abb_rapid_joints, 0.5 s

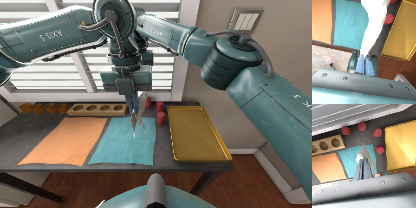R joints 109 -12 -89 37 -77 103 -129, 533 65 229, 0 0 -100, 0 -100 0, 2. L joints 110 28 -79 110 -66 101 -93, 351 64 229, 1 -1 -100, 0 -100 1, 2. Torso joints 251. Base. Head 0 38. Camera 115 0 431, 79 0 -62, 0 -100 0
T_ROB_R: MoveAbsJ [109.0,-11.7,-88.6,37.0,-76.7,103.3,-129.5], vmax, fine, tool0;
T_ROB_R: g_MoveTo 1.9;
T_ROB_L: MoveAbsJ [110.4,27.9,-79.4,110.2,-65.9,101.4,-93.3], vmax, fine, tool0;
T_ROB_L: g_MoveTo 2.3;
Set_torso [250.6];
Set_base [0.0,0.0,0.0];
Set_head [0.0,38.1];

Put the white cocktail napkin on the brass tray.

T_ROB_R: MoveAbsJ [109.0,-11.6,-88.6,37.3,-76.8,103.1,-129.4], vmax, fine, tool0;
T_ROB_R: g_MoveTo 0.0;
T_ROB_L: MoveAbsJ [110.3,27.9,-79.4,110.3,-65.8,101.4,-93.2], vmax, fine, tool0;
T_ROB_L: g_MoveTo 4.1;
Set_base [0.8,-62.4,0.1];
Set_head [-0.2,38.1];
